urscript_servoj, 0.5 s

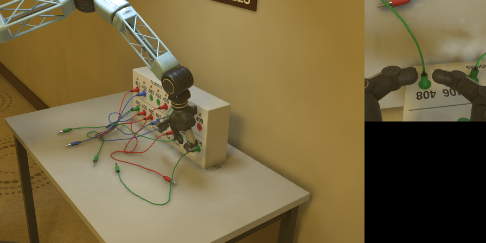R joints -2 66 -48 86 -109 -57 14, 785 -313 108, 18 12 -98, -9 99 10, 20, tips 0 -23 158, 30 123 158, 0 21 160, -30 123 158. Torso joints 663. Base. Camera 136 -1589 888, 40 81 -43, 90 -43 3
servoj([-0.0379, 1.1567, -0.8371, 1.4978, -1.8954, -0.9906, 0.2369])
rq_move(221)
set_thumb([0.000, -0.023, 0.158])
set_index([0.030, 0.123, 0.158])
set_middle([0.000, 0.021, 0.160])
set_ring([-0.030, 0.123, 0.158])
set_torso([0.663])
set_base([0.000, 0.000, 0.0000])

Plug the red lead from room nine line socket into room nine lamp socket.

servoj([-0.1222, 1.1141, -0.9043, 1.6964, -1.7875, -0.8681, 0.5724])
set_index([0.030, 0.127, 0.155])
set_ring([-0.030, 0.125, 0.157])
